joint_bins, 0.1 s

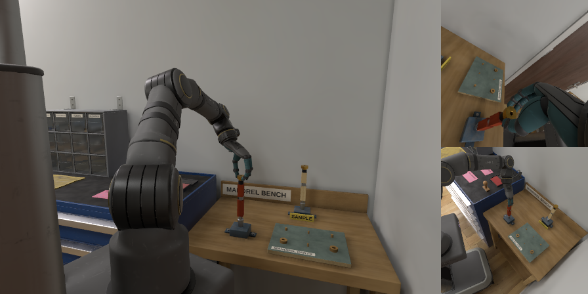R joints -38 42 -26 70 -14 91 124, 504 79 979, 0 0 -100, -29 -96 -1, 20, tips 11 22 104, 21 54 105, 5 55 105. Torso joints 541. Base. Camera -221 -335 1217, 81 56 -17, 56 -83 0

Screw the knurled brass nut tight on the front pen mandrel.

124 111 130 153 112 99 108 74 128 127 128 128 128 128 128 129 128 128 128 128 128
